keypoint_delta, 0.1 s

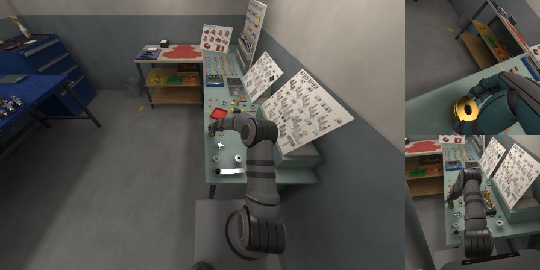R 65 699 602, 0 100 0, -35 0 94, 31, tips 13 17 104, 20 62 105, 5 61 105. Base. Head 0 50. Camera 1516, 0 77 64, 100 0 0

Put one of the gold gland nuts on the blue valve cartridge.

R501487500494500513504500486t502522494i498486497m500489496 B500500500
